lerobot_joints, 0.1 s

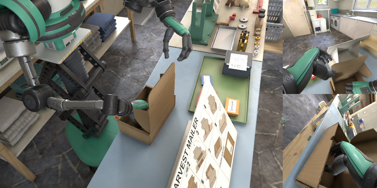R joints 16 26 -6 92 -120 76 100, 503 -219 19, 33 -3 -94, 17 99 3, 42, tips 15 18 124, 21 75 125, 4 75 125, -13 76 122, -27 78 109. L joints 67 11 -49 81 47 -65 56, 595 -102 289, -1 -57 -82, -99 12 -7, 34, tips 15 -22 124, 21 -71 125, 4 -71 125, -13 -72 122, -28 -74 109. Torso joints 335. Base. Camera 778 -721 784, -32 61 -73, 92 39 -9
{"right_j1.pos": 16.0, "right_j2.pos": 25.5, "right_j3.pos": -6.1, "right_j4.pos": 92.4, "right_j5.pos": -120.3, "right_j6.pos": 75.6, "right_j7.pos": 99.8, "right_grip.pos": 44, "right_thumb_x.pos": 14.8, "right_thumb_y.pos": 18.2, "right_thumb_z.pos": 124.2, "right_index_x.pos": 21.1, "right_index_y.pos": 75.4, "right_index_z.pos": 125.1, "right_middle_x.pos": 4.0, "right_middle_y.pos": 75.3, "right_middle_z.pos": 125.3, "right_ring_x.pos": -12.6, "right_ring_y.pos": 75.8, "right_ring_z.pos": 121.8, "right_little_x.pos": -27.2, "right_little_y.pos": 78.0, "right_little_z.pos": 109.5, "left_j1.pos": 66.6, "left_j2.pos": 11.0, "left_j3.pos": -49.0, "left_j4.pos": 81.0, "left_j5.pos": 46.7, "left_j6.pos": -65.4, "left_j7.pos": 55.9, "left_grip.pos": 35, "left_thumb_x.pos": 15.2, "left_thumb_y.pos": -22.4, "left_thumb_z.pos": 124.5, "left_index_x.pos": 21.1, "left_index_y.pos": -71.4, "left_index_z.pos": 125.5, "left_middle_x.pos": 3.9, "left_middle_y.pos": -71.3, "left_middle_z.pos": 125.1, "left_ring_x.pos": -12.6, "left_ring_y.pos": -72.0, "left_ring_z.pos": 121.9, "left_little_x.pos": -27.7, "left_little_y.pos": -73.9, "left_little_z.pos": 108.9, "t1.pos": 334.6, "forward.pos": 0.0, "left.pos": 0.0, "turn_left.pos": 0.0}

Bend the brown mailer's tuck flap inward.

{"right_j1.pos": 16.1, "right_j2.pos": 25.3, "right_j3.pos": -6.9, "right_j4.pos": 91.4, "right_j5.pos": -121.2, "right_j6.pos": 75.3, "right_j7.pos": 99.7, "right_grip.pos": 48, "right_thumb_x.pos": 14.9, "right_thumb_y.pos": 17.8, "right_thumb_z.pos": 124.8, "right_index_x.pos": 22.4, "right_index_y.pos": 83.4, "right_index_z.pos": 126.2, "right_middle_x.pos": 3.3, "right_middle_y.pos": 75.5, "right_middle_z.pos": 125.2, "right_ring_x.pos": -12.6, "right_ring_y.pos": 76.0, "right_ring_z.pos": 121.7, "right_little_x.pos": -27.1, "right_little_y.pos": 78.7, "right_little_z.pos": 109.5, "left_j1.pos": 71.8, "left_j2.pos": 6.6, "left_j3.pos": -53.5, "left_j4.pos": 78.1, "left_j5.pos": 41.1, "left_j6.pos": -69.9, "left_j7.pos": 57.0, "left_grip.pos": 35, "left_thumb_x.pos": 15.3, "left_thumb_y.pos": -21.9, "left_thumb_z.pos": 124.5, "left_index_x.pos": 21.5, "left_index_y.pos": -71.8, "left_index_z.pos": 125.5, "left_middle_x.pos": 3.8, "left_middle_y.pos": -71.9, "left_middle_z.pos": 125.2, "left_ring_x.pos": -12.6, "left_ring_y.pos": -71.9, "left_ring_z.pos": 122.0, "left_little_x.pos": -27.6, "left_little_y.pos": -74.3, "left_little_z.pos": 108.9, "t1.pos": 334.2, "forward.pos": 0.0, "left.pos": 0.0, "turn_left.pos": 0.0}
